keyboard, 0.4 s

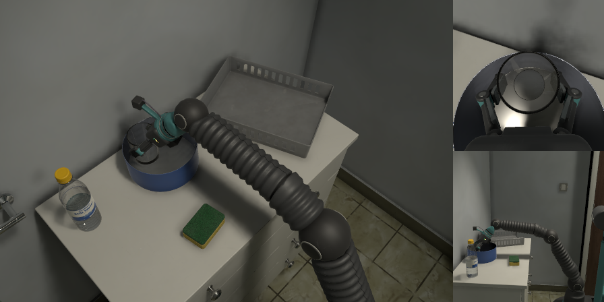R -223 854 676, -63 73 27, 39 0 92, 77. Camera 1720, 0 80 60, 100 0 0

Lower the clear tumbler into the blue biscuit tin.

> f1 z13
